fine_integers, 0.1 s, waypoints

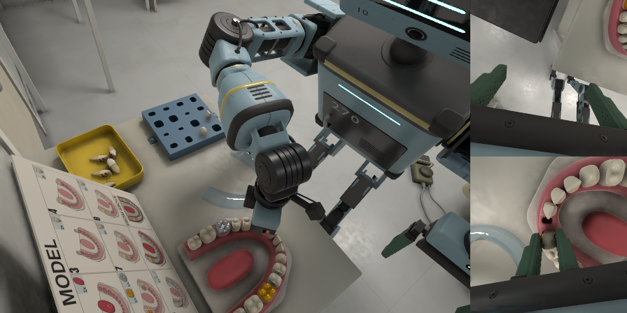R 521 14 73, 0 0 -100, 81 58 0, 20. L 462 273 224, 0 0 -100, 0 -100 0, 110. Base. Camera 788 126 644, -48 -38 -79, -73 67 12
52088,1383,7333,-14381,-27875,-26,2021,46178,27321,22379,31415,7,11,11000,0,0,0

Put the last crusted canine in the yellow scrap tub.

52048,1314,11033,-14399,-27883,-36,0,46168,27329,22385,31414,8,14,11000,-1,8,1
